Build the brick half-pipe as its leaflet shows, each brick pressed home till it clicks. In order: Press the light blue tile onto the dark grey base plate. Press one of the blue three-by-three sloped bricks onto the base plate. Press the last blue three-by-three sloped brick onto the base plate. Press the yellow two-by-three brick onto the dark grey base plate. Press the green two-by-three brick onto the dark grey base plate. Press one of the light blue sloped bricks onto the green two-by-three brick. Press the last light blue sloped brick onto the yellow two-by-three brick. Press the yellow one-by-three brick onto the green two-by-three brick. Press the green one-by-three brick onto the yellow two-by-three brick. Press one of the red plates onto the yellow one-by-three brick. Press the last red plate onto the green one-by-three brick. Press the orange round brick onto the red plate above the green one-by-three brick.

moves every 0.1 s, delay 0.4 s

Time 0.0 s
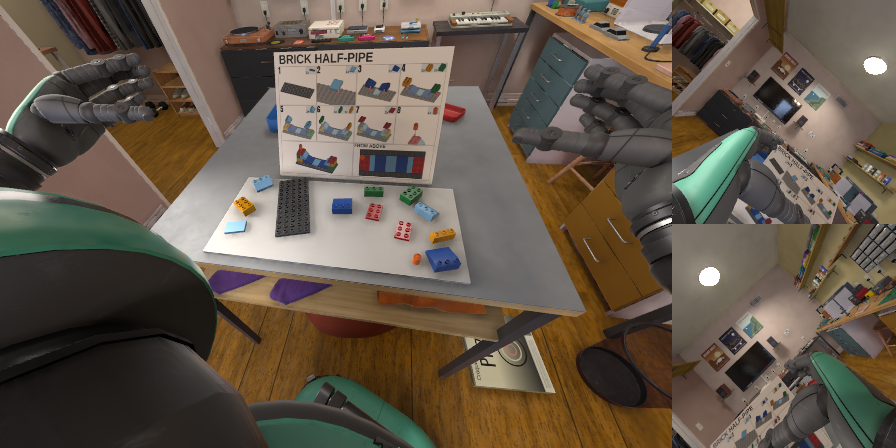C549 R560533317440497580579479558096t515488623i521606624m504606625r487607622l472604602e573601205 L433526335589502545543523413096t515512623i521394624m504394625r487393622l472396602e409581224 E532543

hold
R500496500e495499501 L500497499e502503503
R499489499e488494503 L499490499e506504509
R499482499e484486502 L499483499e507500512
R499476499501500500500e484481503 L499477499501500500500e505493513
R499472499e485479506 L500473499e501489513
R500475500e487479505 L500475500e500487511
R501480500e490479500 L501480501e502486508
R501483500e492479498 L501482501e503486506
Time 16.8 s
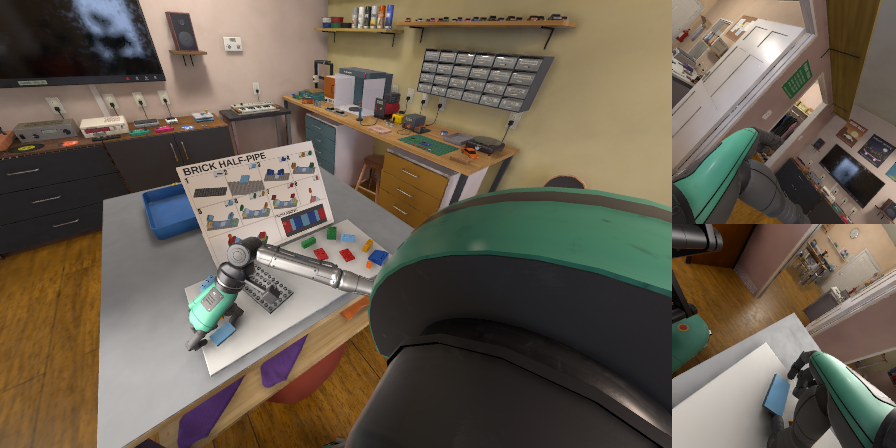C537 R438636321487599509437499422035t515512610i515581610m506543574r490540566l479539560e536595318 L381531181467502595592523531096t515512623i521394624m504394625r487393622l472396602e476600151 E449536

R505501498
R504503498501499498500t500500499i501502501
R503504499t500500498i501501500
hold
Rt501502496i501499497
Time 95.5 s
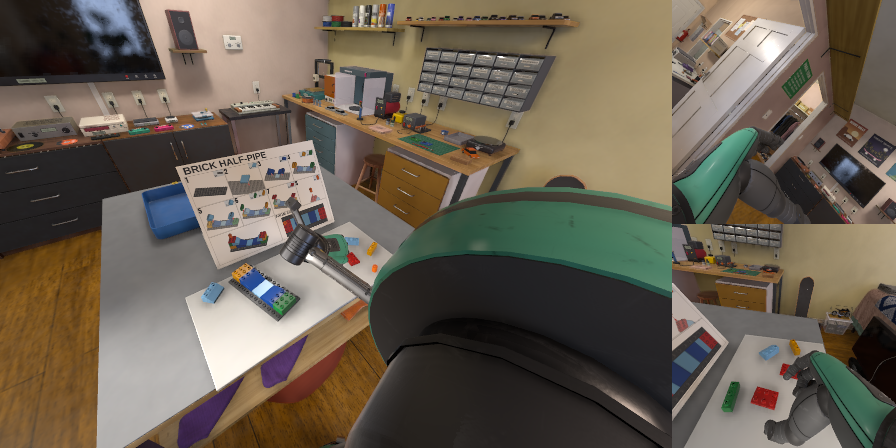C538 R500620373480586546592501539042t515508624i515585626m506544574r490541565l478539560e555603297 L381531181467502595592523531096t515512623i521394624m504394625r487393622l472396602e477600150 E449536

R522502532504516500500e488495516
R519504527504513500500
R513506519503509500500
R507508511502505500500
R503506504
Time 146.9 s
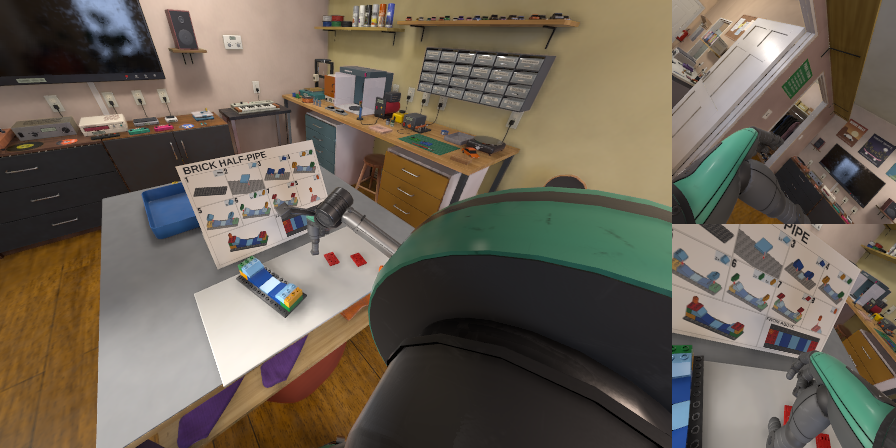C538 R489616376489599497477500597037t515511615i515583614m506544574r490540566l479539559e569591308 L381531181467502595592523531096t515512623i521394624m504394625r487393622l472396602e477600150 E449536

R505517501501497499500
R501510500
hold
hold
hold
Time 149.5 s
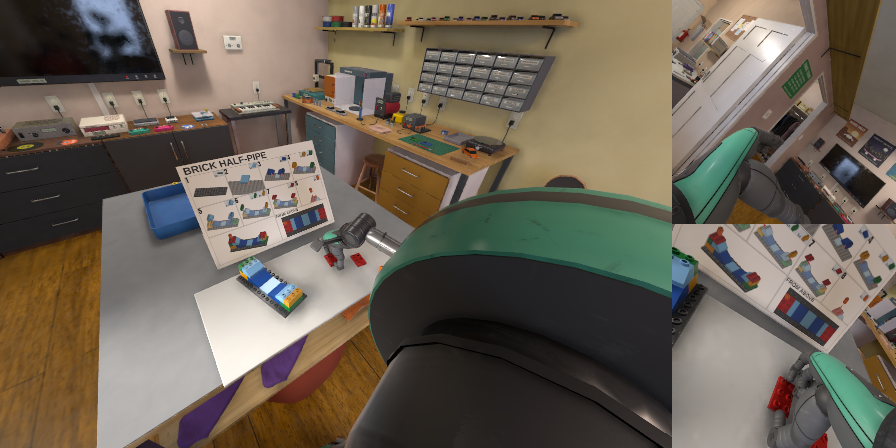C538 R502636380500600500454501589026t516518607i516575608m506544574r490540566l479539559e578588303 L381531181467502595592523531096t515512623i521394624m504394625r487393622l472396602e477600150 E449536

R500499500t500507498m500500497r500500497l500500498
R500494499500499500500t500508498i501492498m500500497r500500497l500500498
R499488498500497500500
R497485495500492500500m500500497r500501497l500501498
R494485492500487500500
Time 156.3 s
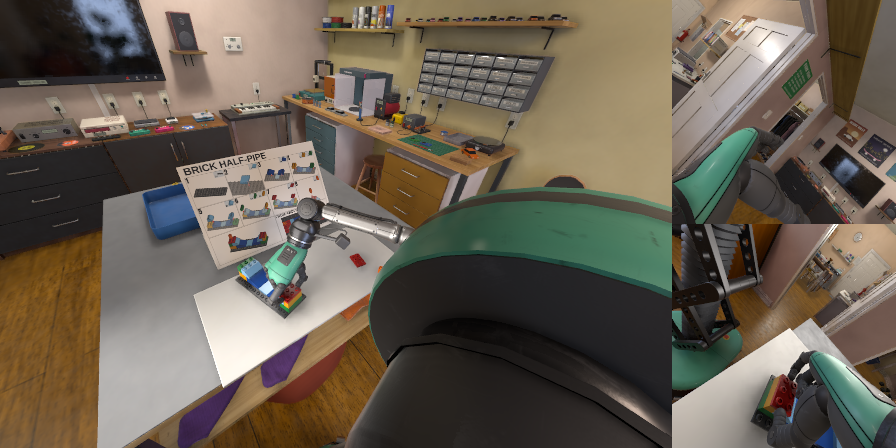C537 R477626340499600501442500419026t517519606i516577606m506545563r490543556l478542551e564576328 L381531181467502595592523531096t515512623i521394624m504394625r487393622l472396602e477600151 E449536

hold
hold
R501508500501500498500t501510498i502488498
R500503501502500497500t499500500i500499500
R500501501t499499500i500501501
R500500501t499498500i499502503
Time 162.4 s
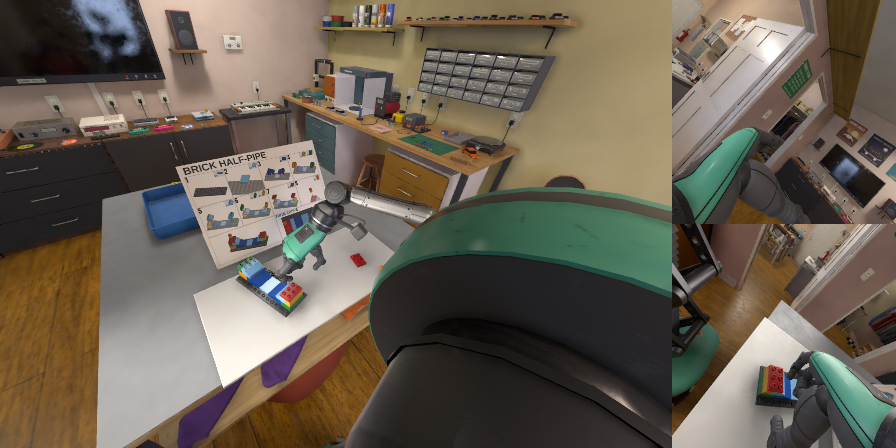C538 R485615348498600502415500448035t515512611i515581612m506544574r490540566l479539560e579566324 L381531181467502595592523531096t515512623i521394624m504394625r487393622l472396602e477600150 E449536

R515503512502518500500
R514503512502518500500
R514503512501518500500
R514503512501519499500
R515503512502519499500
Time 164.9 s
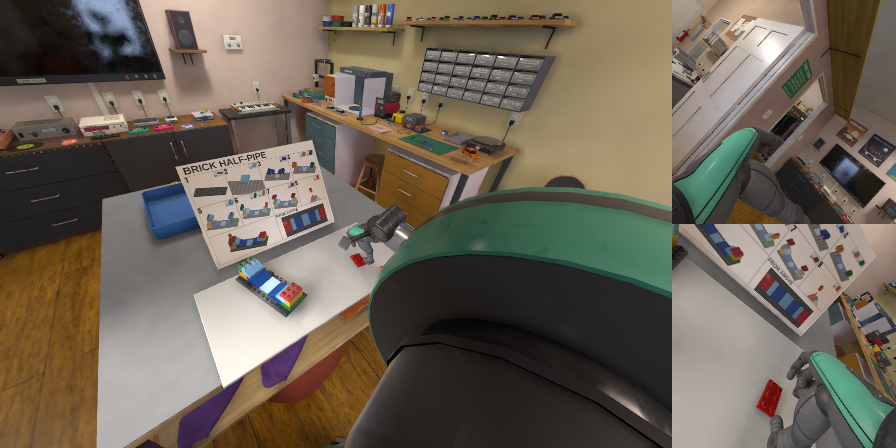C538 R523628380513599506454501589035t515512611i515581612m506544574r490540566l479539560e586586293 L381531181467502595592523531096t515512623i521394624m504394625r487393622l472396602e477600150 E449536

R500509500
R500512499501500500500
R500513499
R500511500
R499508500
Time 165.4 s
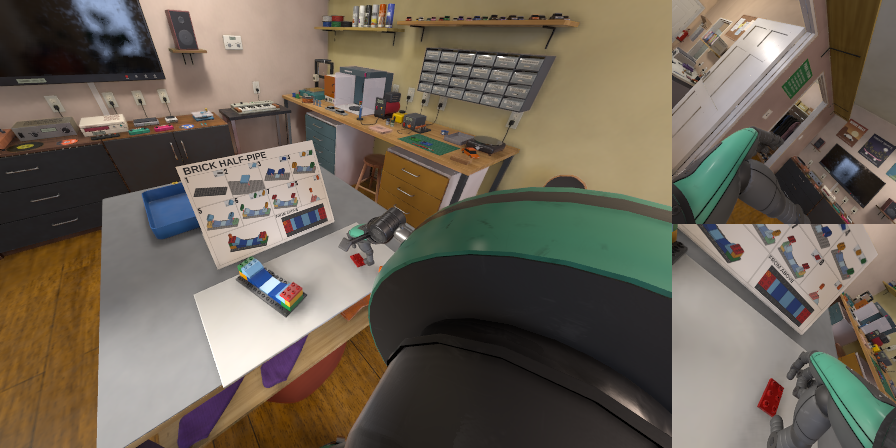C538 R524629380513599506454501589035t515512611i515581612m506544574r490540566l479539560e585586293 L381531181467502595592523531096t515512623i521394624m504394625r487393622l472396602e477600150 E449536

R500505500
hold
R501502500
Rt501503496i501497496
Rt501505495i501495496
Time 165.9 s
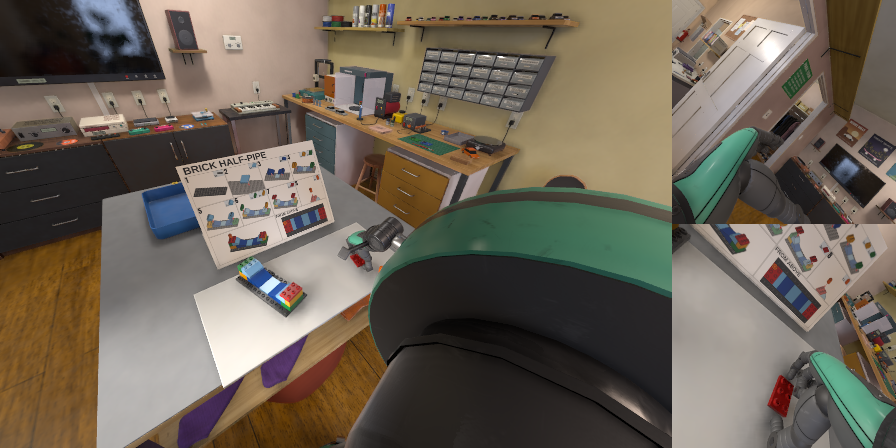C538 R523635380513599507454500589035t515512611i515581612m506544574r490540566l479539560e584588291 L381531181467502595592523531096t515512623i521394624m504394625r487393622l472396602e477600150 E449536

R500502500
Rt500505498i500496499
Rt500504500i500495500
Rt500502500i501498499
Rt500503500i500496499m501500497r500501498l500500498
Rr500500497l500500497
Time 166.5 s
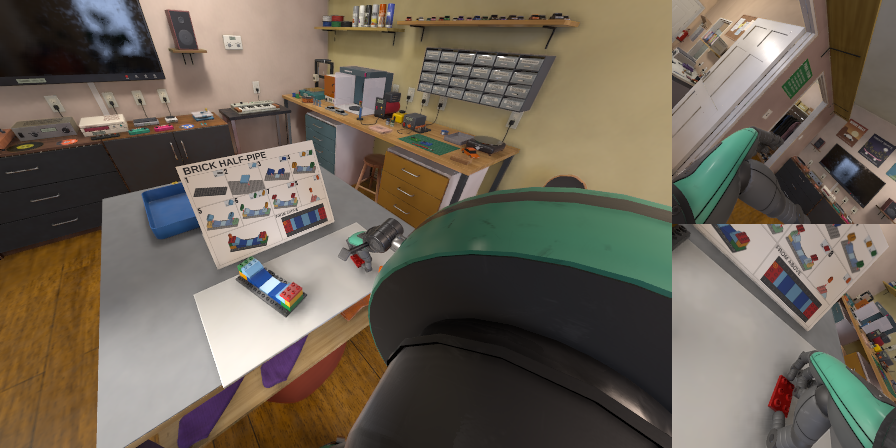C538 R523636380513599507454500589028t516517607i516577608m506544574r490540566l479539560e584588291 L381531181467502595592523531096t515512623i521394624m504394625r487393622l472396602e477600150 E449536

Rt500505499i500496499m500500497
Ri501495499m500500497r500500497l501500497
R500499500t501506499m500500497r500500497
R499494500500499500500i501494498m500500497l501501498
R497488500500498500500t501507498i501493498m500500497r500501497l500501498
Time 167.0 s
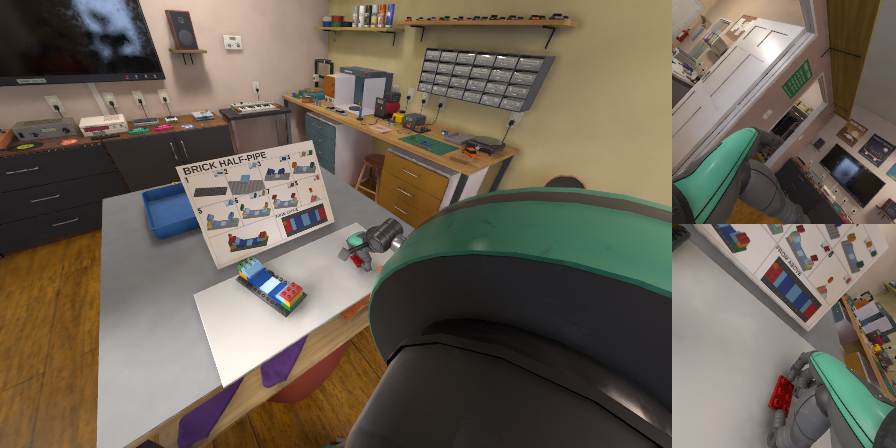C538 R523636380513599507454500589027t516518607i516575607m506544573r490540565l479539559e584588291 L381531181467502595592523531096t515512623i521394624m504394625r487393622l472396602e477600150 E449536

R489485498500493500500
R480485497500487500500t500508498i501492498m500500497r500501497l500500498
R475488496500483500500
R472491496500481500500m500500497r500501498l500501498
R471493496500481500500
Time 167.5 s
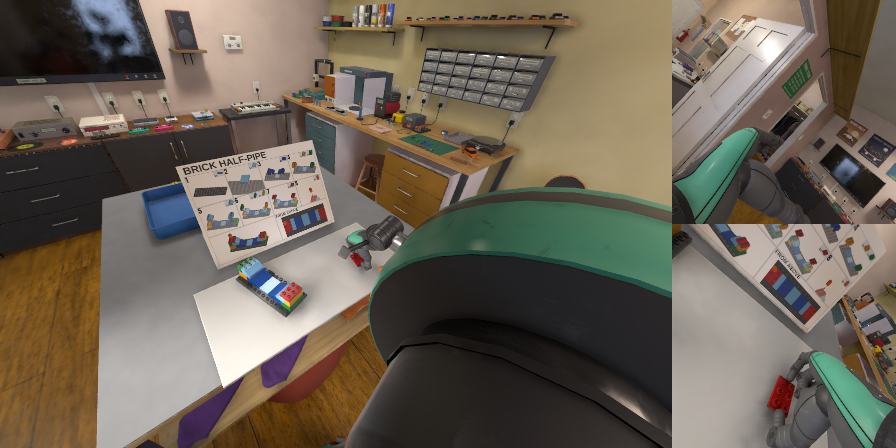C538 R523633380513599507453500588026t517518607i516575608m506544568r490540560l479540555e585587292 L381531181467502595592523531096t515512623i521394624m504394625r487393622l472396602e477600150 E449536

R472494496499481500500
R472495496499481501500m500501499r499501499l500501499
R472495495500482501500
R472496495500482500500
R472496496500481500500
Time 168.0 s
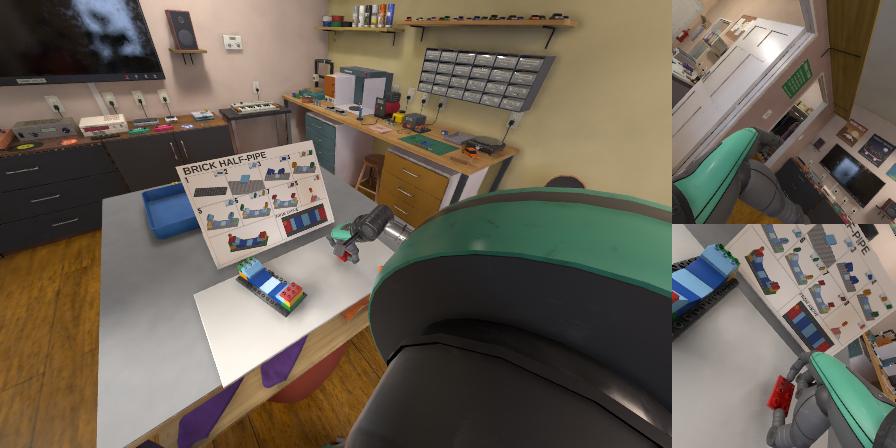C538 R509627377511599511428500570026t517519607i516576608m506544564r490541557l478541552e585582301 L381531181467502595592523531096t515512623i521394624m504394625r487393622l472396602e477600150 E449536

R472496496500481501500
R472496496500481501500e489487524
R472496496500481500500e486489524
R472496496500481500500
R472496496499481501500
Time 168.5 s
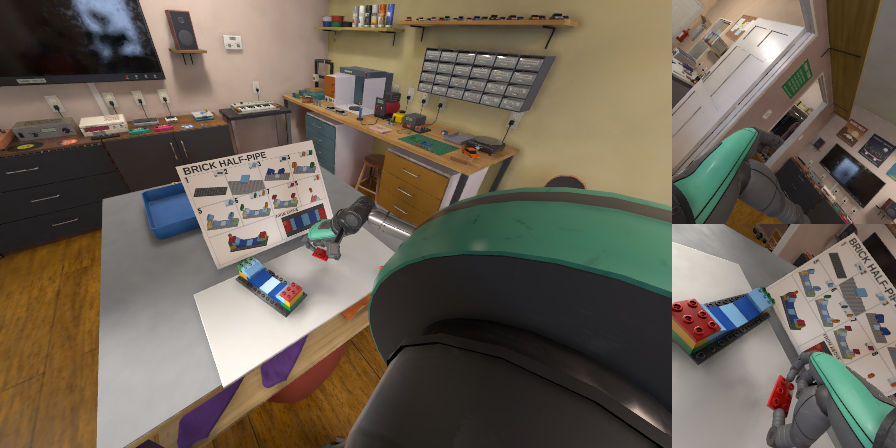C538 R495625375507599513410501543026t517519607i516576608m506545563r490542556l478542551e582577313 L381531181467502595592523531096t515512623i521394624m504394625r487393622l472396602e477600150 E449536

R472496496499482501500
R471496496500482500500
R471497496500481500500
R471497495500481500500
R472497495500481500500
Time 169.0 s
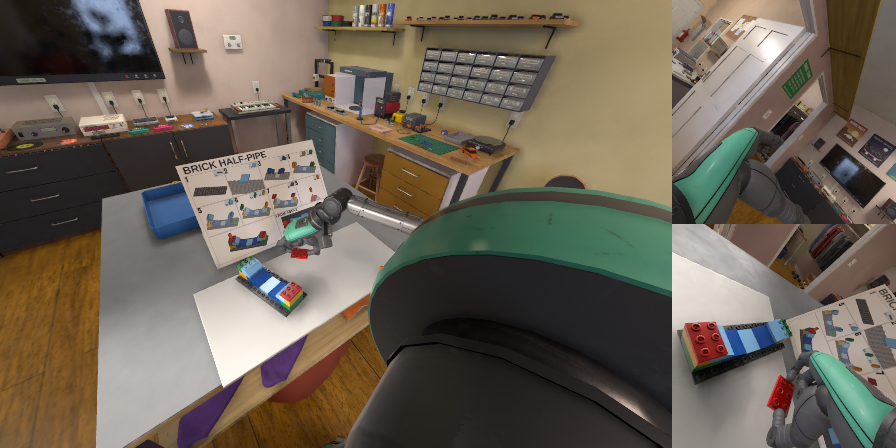C538 R478623372501599514400501505026t517519607i516576608m506545563r490542556l478542551e573573324 L381531181467502595592523531096t515512623i521394624m504394625r487393622l472396602e477600150 E449536

R472497496500481501500
R472497496499481501500
R471497496500482500500
R471497496500482500500
R472497496500481500500
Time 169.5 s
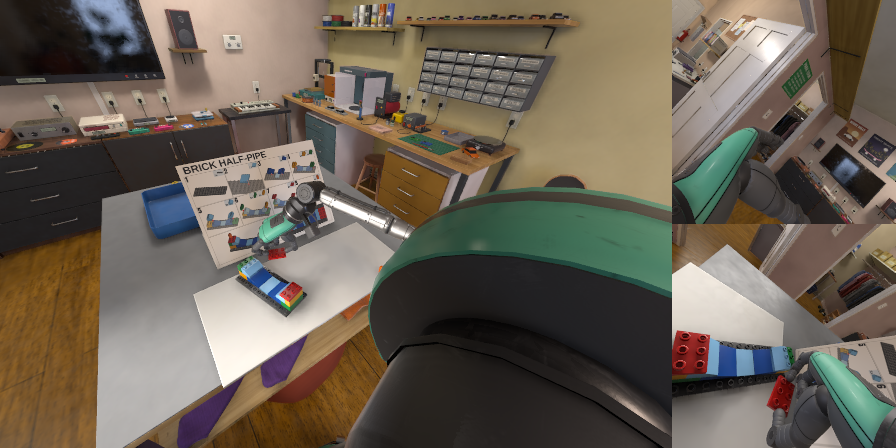C538 R463621370497599514404501473026t517519607i516576608m506545563r490542556l478542551e556577330 L381531181467502595592523531096t515512623i521394624m504394625r487393622l472396602e477599150 E449536

R472497496500481500500
R472498496500482500500
R473500497501483500500
R480503497501486500500
R487505498500491500500
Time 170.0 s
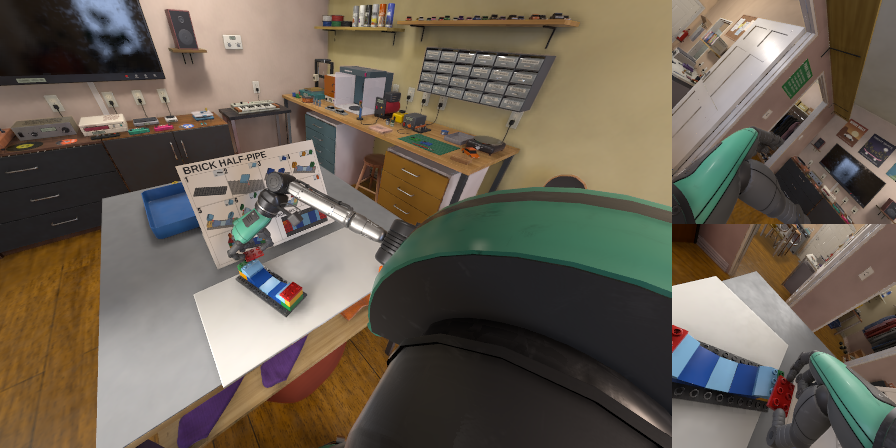C538 R446620367492599511422500438026t517519607i516576608m506545563r490542556l478542551e535578333 L381531181467502595592523531096t515512623i521394624m504394625r487393622l472396602e477599150 E449536

R494504499500496500500
hold
hold
hold
R501493500
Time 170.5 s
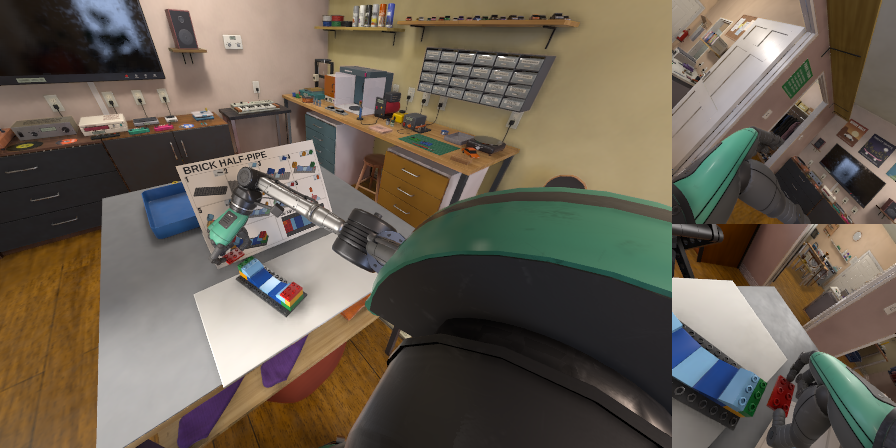C538 R434621365489599508442500418026t517519607i516576608m506545563r490542556l478542551e515573333 L381531181467502595592523531096t515512623i521394624m504394625r487393622l472396602e477599150 E449536

R502487500499500499500
R510486499497500497500
R518489497496499495500
R523497496495499493500
R522505497494499493500
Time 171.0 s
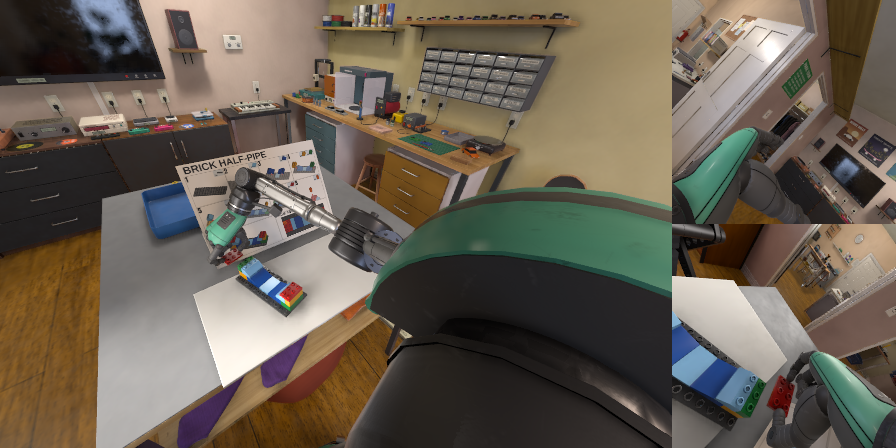C538 R433620365489599508443501418026t517519607i516576608m506545563r490542556l478542551e515573333 L381531181467502595592523531096t515512623i521394624m504394625r487393622l472396602e477600150 E449536

R514511498
R505512499498500498500
R501508500
hold
hold
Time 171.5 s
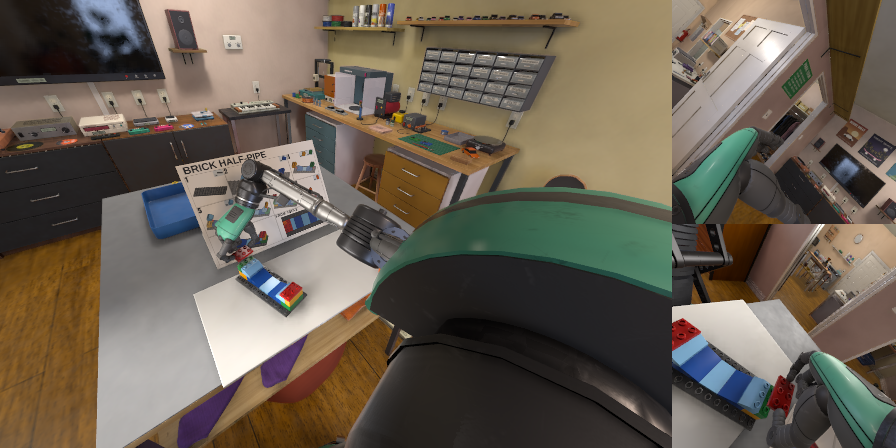C538 R443617364498600501444500417026t517519607i516576608m506545563r490542556l478542551e518572335 L381531181467502595592523531096t515512623i521394624m504394625r487393622l472396602e477600150 E449536

hold
R500502499
R500504498500499500500
R500505499
R500504500
R500503500
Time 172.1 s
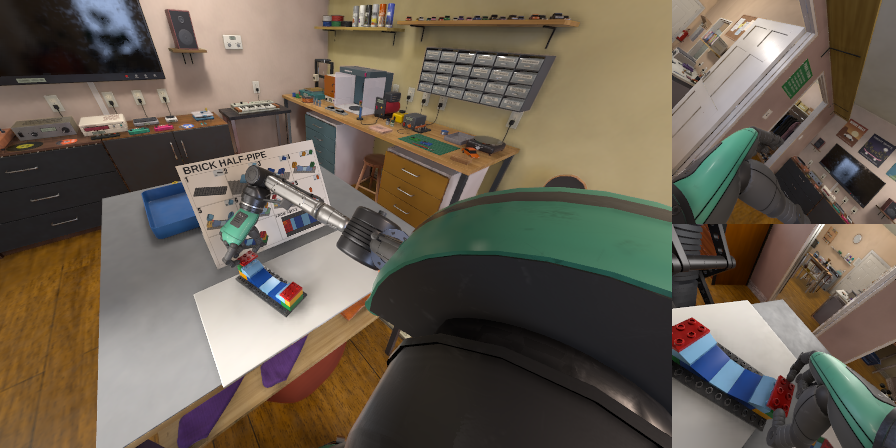C538 R444621363500600499444499417026t517519607i516576608m506545563r490542556l478542551e518573334 L381531181467502595592523531096t515512623i521394624m504394625r487393622l472396602e477600150 E449536

R500503500
R501502499
R502501499
R502501501
R500501502
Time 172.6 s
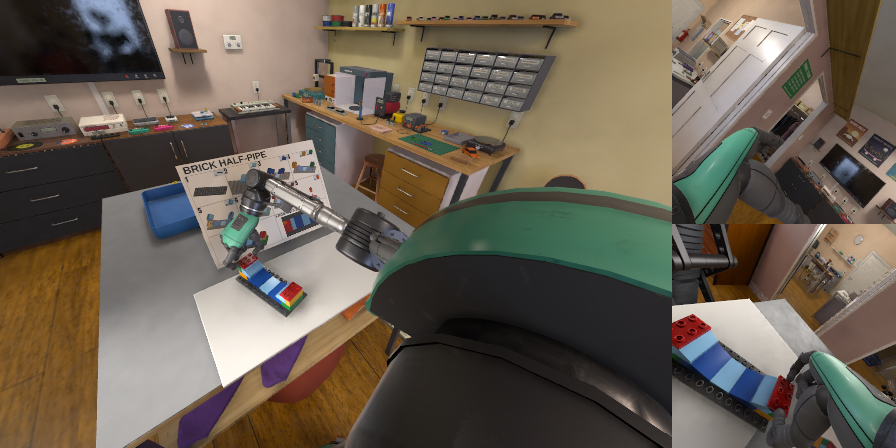C538 R444623363500600499445499416026t517519607i516576608m506545563r490542556l478542551e518573334 L381531181467502595592523531096t515512623i521394624m504394625r487393622l472396602e477599150 E449536

R498501502
R497501501
R498501499
R500501497
R501502498
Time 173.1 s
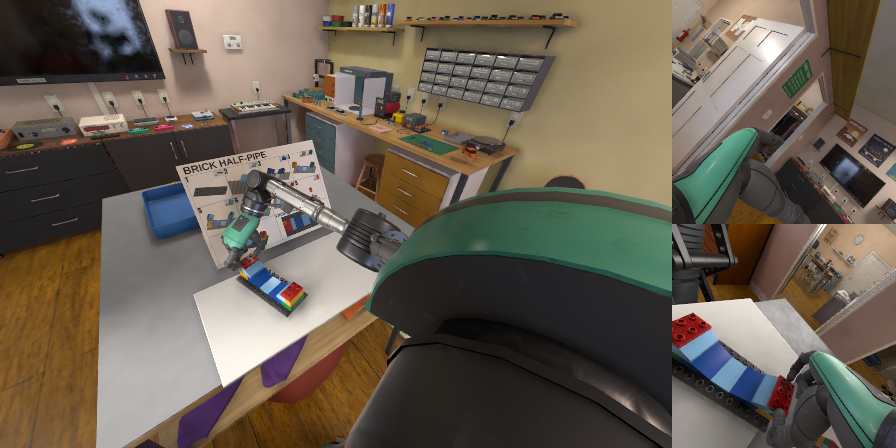C538 R445623363500600499445499417026t517519607i516576608m506545563r490542556l478542551e518573334 L381531181467502595592523531096t515512623i521394624m504394625r487393622l472396602e477600150 E449536

R501502501
R501502501
hold
hold
Rt500513497i502487496m500500501l501500501
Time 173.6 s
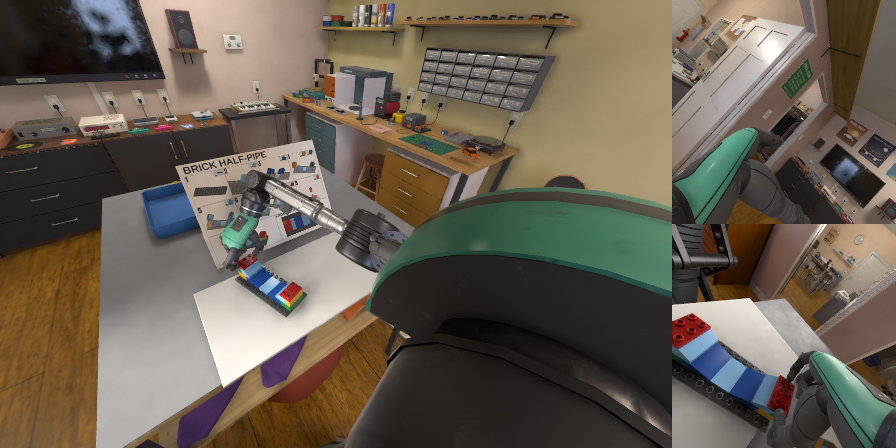C538 R444623363500600499445499416026t517519607i516576608m506545563r490542556l478542551e518574334 L381531181467502595592523531096t515512623i521394624m504394625r487393622l472396602e477600150 E449536

R501504501t500519494i503481492r500501501
R501507500t501520494i504480492r500501500
R502510500
R502515499t501520493m500500499l500500499
R503517499
R503518499
R503519499499499499500
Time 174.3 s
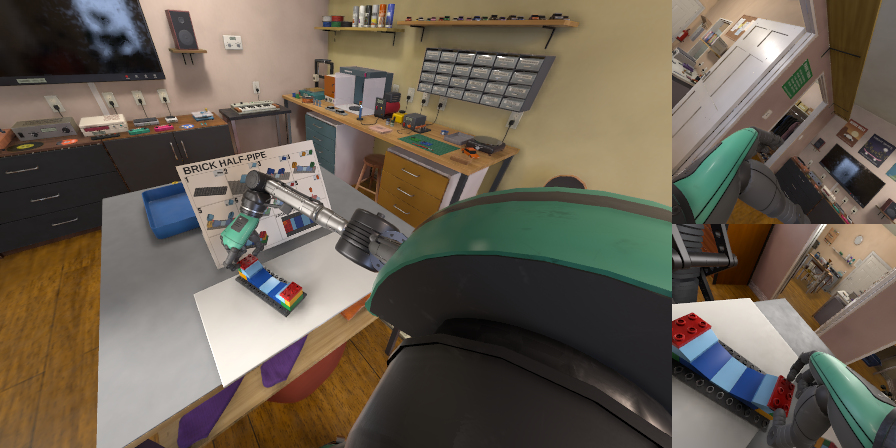C538 R444624363499600499445499416026t517519607i516576608m506545564r490543557l478542552e518574334 L381531181467502595592523531096t515512623i521394624m504394625r487393622l472396602e477600151 E449536

R503519499498499500500
R503518500497500500500
hold
hold
R501508500501499498500t501515497i501484496
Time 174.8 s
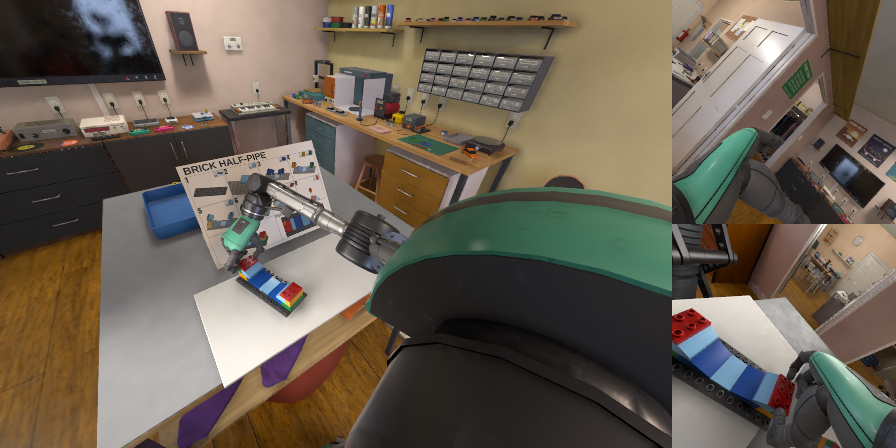C537 R444625363498600499445498416026t517519606i518577606m506545563r490543556l478542551e517574334 L381531181467502595592523531096t515512623i521394624m504394625r487393622l472396602e476600151 E449536

R500503501502500497500t500505499i500494499
R499501501502500497500t500500499i501500500
R499500501t499499499i500501501
Rt499498500i500502503
R500499500t499497502i499502505
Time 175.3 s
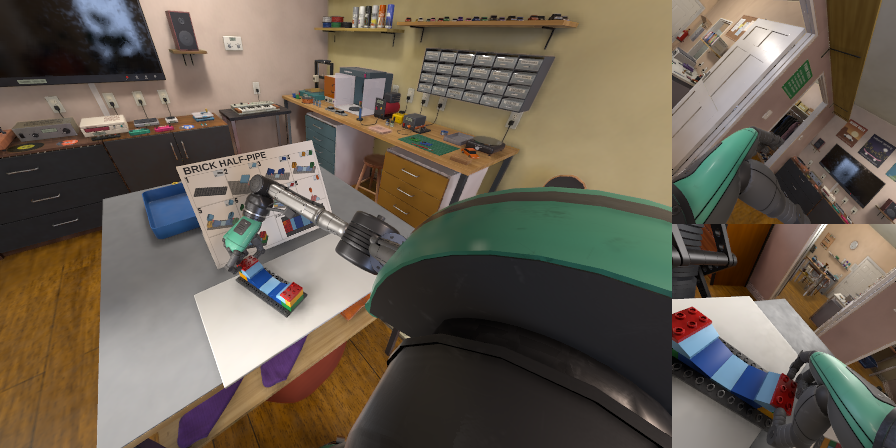C537 R444626363497600498445497416026t517520606i518577606m506545563r490543556l478542551e518574334 L381531181467502595592523531096t515512623i521394624m504394625r487393622l472396602e476600151 E449536

R500496500t500497502
R500493500
R500489500t499497502i499499499m500499505r500498503l500498504
R500486500m500498507r500499503l500499503
R503485500500502500500i498500499m500499509r500498507l501498506
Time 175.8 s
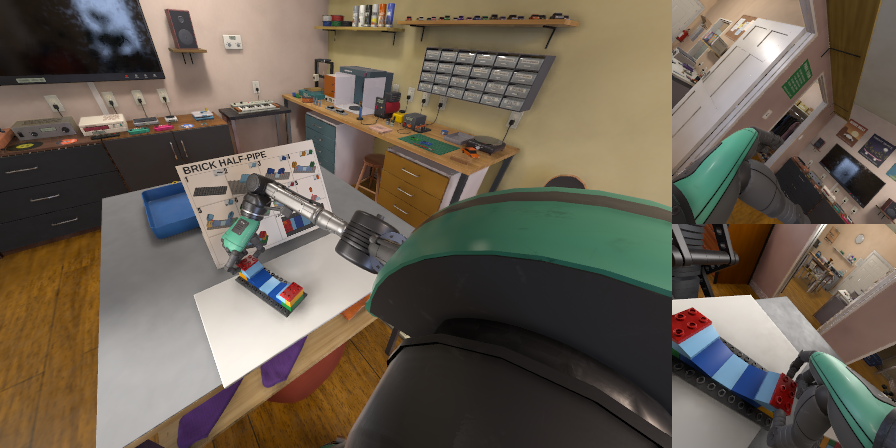C538 R444626363500600500445500416030t516518606i518580609m506545563r490543556l478542551e518574333 L381531181467502595592523531096t515512623i521394624m504394625r487393622l472396602e477599150 E449536

R506485500499505500500m500500506l501500503
R514488501499510499500m500501504r500500504l500500503
R521492502499515498500r500500502l500500502e533503503
R525495501498518498500m500500502r500500502
R526496501497518498500m500500501
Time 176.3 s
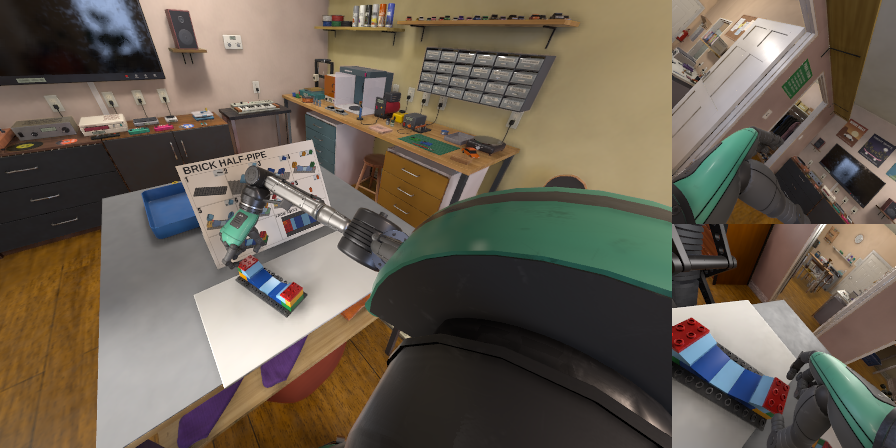C538 R445620363500600500444500417032t515514609i516580610m506543569r490541560l478540555e520573334 L381531181467502595592523531096t515512623i521394624m504394625r487393622l472396602e477599150 E449536

R527497501497518499500l501500501
R526498502498519499500r500500501
R526498502498519498500
R527498502497519499500
R527499502497519499500
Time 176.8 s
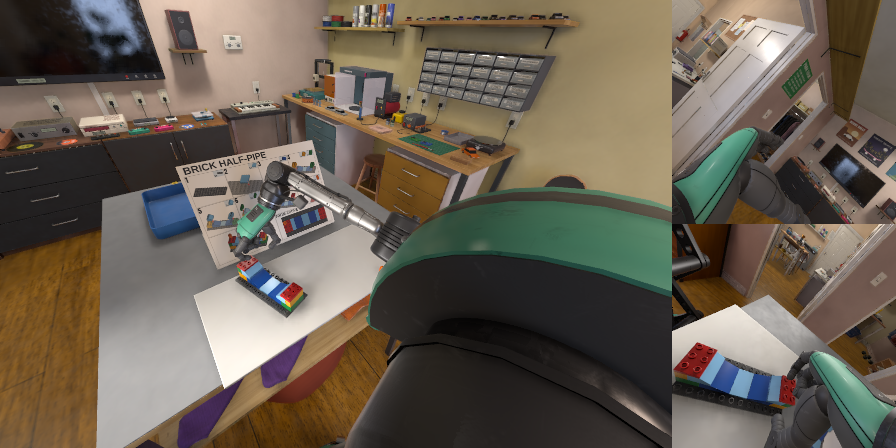C538 R456616363502600497424500435033t515514609i515580610m506543574r490541565l478540558e537575335 L381531181467502595592523531096t515512623i521394624m504394625r487393622l472396602e477600150 E449536

R527500502497519499500
R527499502497519499500
R527499502497518499500
R526499502497518500500
R526499502497519500500e528495483
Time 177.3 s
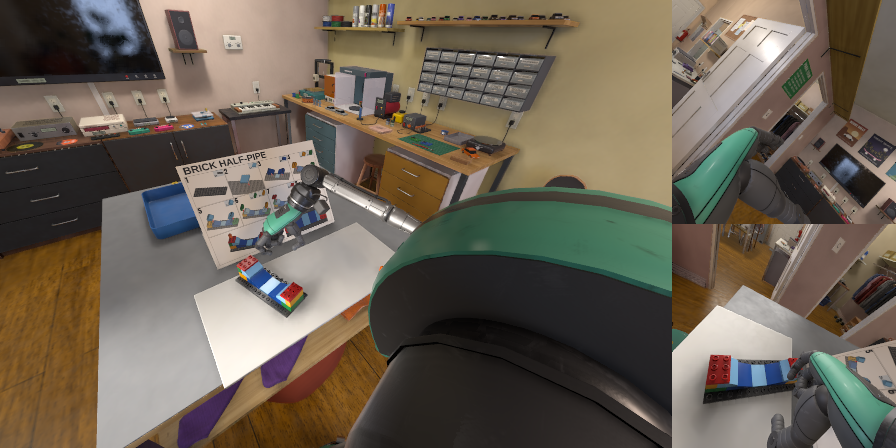C538 R470614365503600491406500467033t515514609i515580610m506544574r490541566l479540559e558573332 L381531181467502595592523531096t515512623i521394624m504394625r487393622l472396602e477600150 E449536

R527500501497519500500
R527501501497518500500
R527500501497518500500
R527499501497518500500
R524499501497516500500
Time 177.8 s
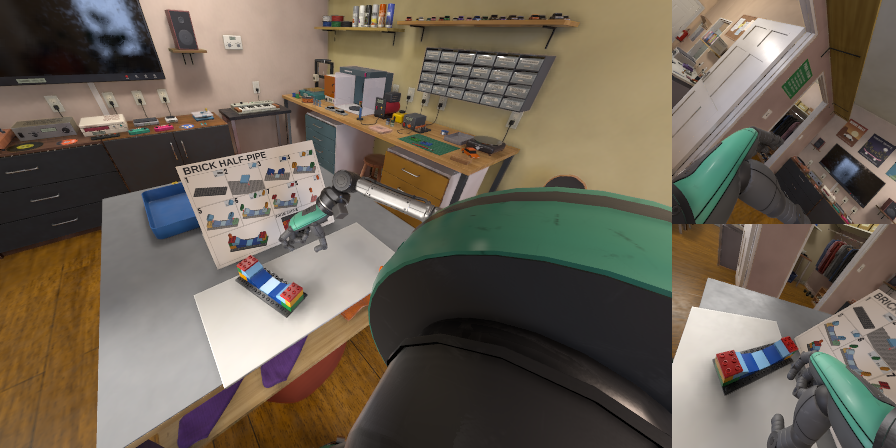C538 R484613366499599486400499502033t515514609i515580610m506544574r490541566l479540559e576568325 L381531181467502595592523531096t515512623i521394624m504394625r487393622l472396602e477600150 E449536

R519500501498513500500
R510500501499508500500
R503500500
hold
hold
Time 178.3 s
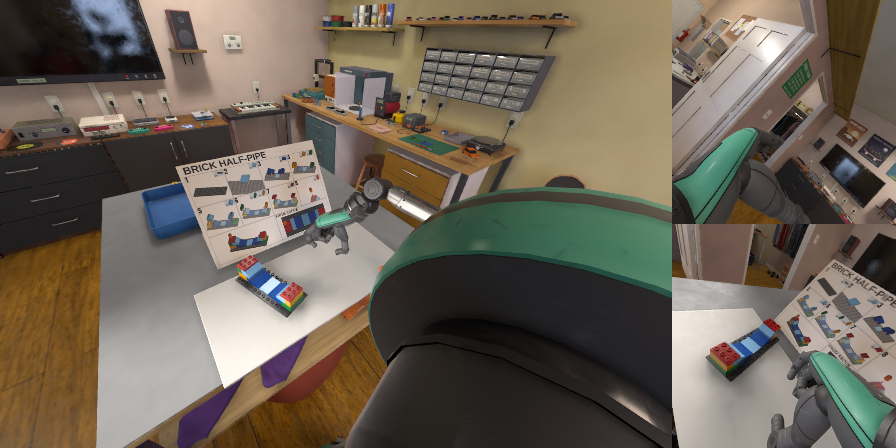C538 R499613366492598482407499536033t515514609i515580610m506544574r490541566l479540559e586573311 L381531181467502595592523531096t515512623i521394624m504394625r487393622l472396602e477600150 E449536

Ri500500501
R500500500t500498503i499503505
Rt503492511i499511512
Rt500483514i500520513
Rt500479510i501518508
Rt498483503i501513501
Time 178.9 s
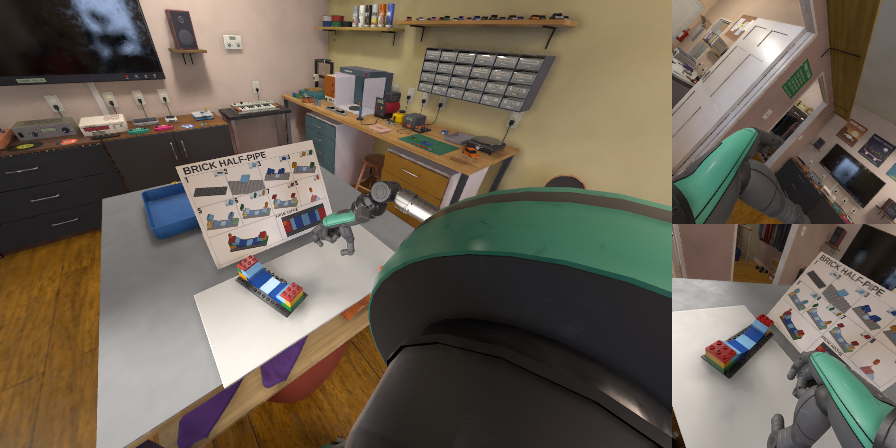C538 R501613367491598482409499542033t515514609i515580610m506544574r490541566l479540559e588574308 L381531181467502595592523531096t515512623i521394624m504394625r487393622l472396602e477600150 E449536

Rt500492500
Rt499496499
hold
hold
hold
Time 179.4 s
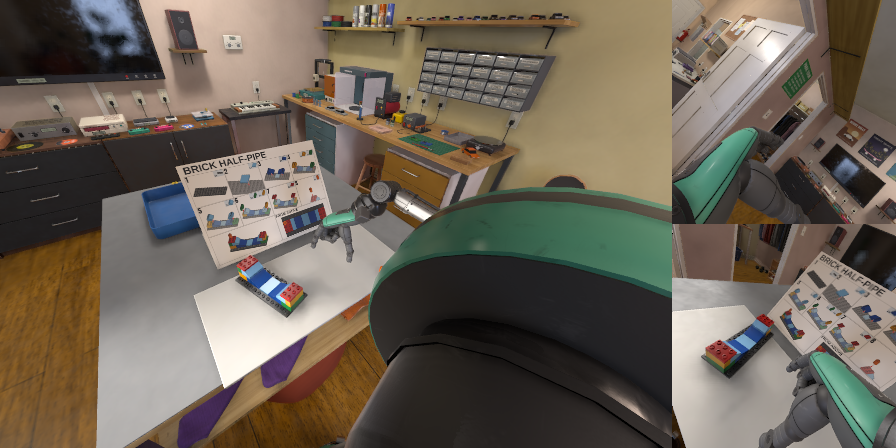C538 R501613367491598482409499542067t516492624i515603624m506544574r490541566l479540559e587574309 L381531181467502595592523531096t515512623i521394624m504394625r487393622l472396602e477600150 E449536

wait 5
R500499500t500503501i500495502
R502494500500501500500t500505502
R505489500500503500500
R511491500499508500500
R518495501498513501500t500502500i500498500
R523500501498516501500t500507500i500493500
R525503501498517501500t500511500i500489500
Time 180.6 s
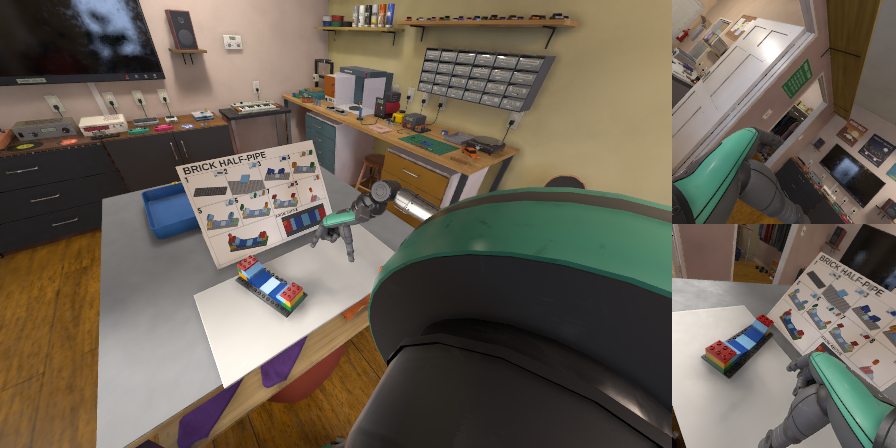C538 R502612367491598482410499543068t515490624i515603625m506544574r490541566l479540559e588574308 L381531181467502595592523531096t515512623i521394624m504394625r487393622l472396602e477600150 E449536

R525504501498517502500i500489500
R525505501498517502500t500508499i500489500
R525506501498517501500t500510500i500489500
R525507501498517501500t500511500i500489500
R524507501498517502500t500511500i500488500
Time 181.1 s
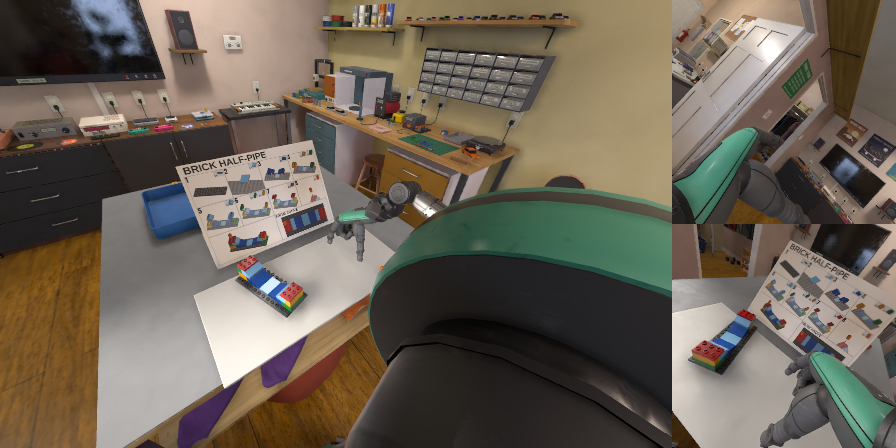C538 R510610367486597482420500561058t515497625i515596626m506544574r490541566l479540559e591577298 L381531181467502595592523531096t515512623i521394624m504394625r487393622l472396602e477600150 E449536

R525507500499517502500t500510500i500490500
R525508500499517502500t500509500i500494500
R524509500499517502500t500501499i500496499
R523510501499517502500t501512497i502485496m500500498r500500498l500500499
R520512501499515502500t500503500i500499500m500500501r500499500l500499501
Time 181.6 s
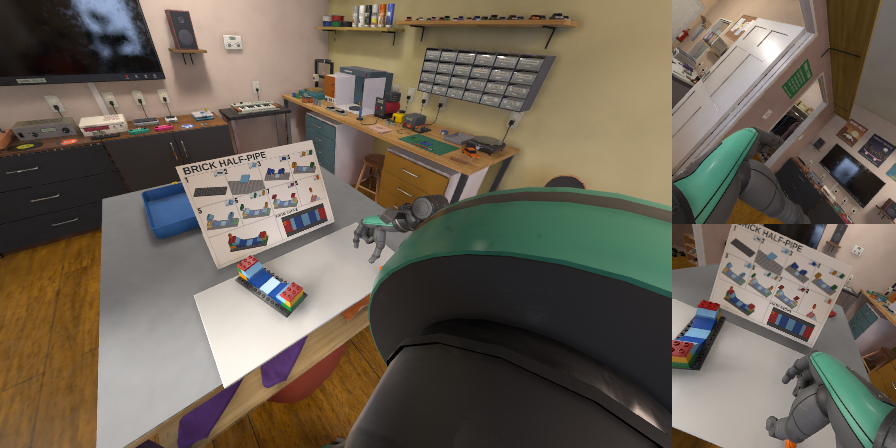C538 R525614368475596485447500585031t515514625i515576626m506544574r490541566l479540559e593581284 L381531181467502595592523531096t515512623i521394624m504394625r487393622l472396602e477600150 E449536

R514514500500509501500t500506499i500495499m500500499l500499500
R507513500500505500500t501513497i501490497m500500497r500500498l500500498
R502508500t500498501i499504501m500500501r500500501l501500500
Rm500500502r500500501
Rl500500502
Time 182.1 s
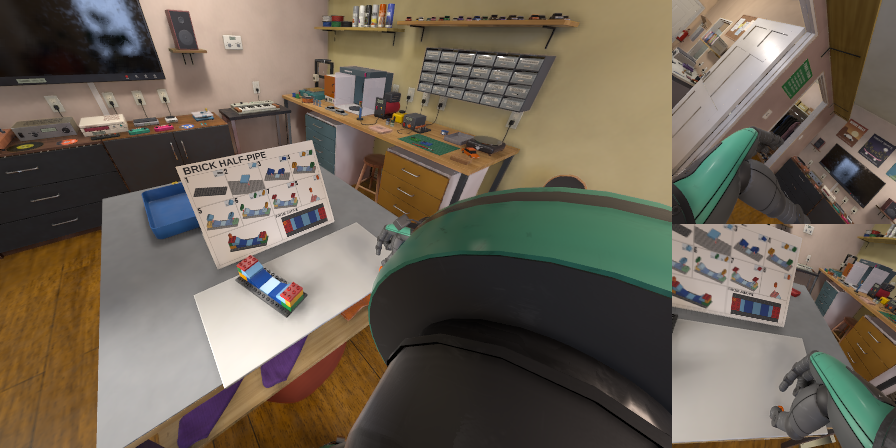C538 R538619369467594492476500597011t515527623i516562624m506543573r490540565l479539559e591584272 L381531181467502595592523531096t515512623i521394624m504394625r487393622l472396602e477600150 E449536

R500500500
R500501500t500499500
R500504500i500501500
R501508500
R502512499500499500500
